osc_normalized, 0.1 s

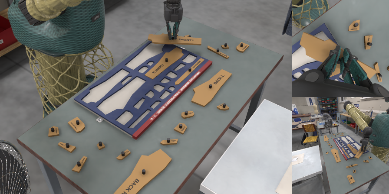R 548 145 68, 1 1 -100, 78 62 1, 11. Base. Camera 1214 -1047 996, -40 58 -71, 83 56 -1

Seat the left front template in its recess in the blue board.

[-0.037, -0.167, 0.000, -0.002, -0.002, 0.111, 1.00, 0.000, 0.000, 0.000]
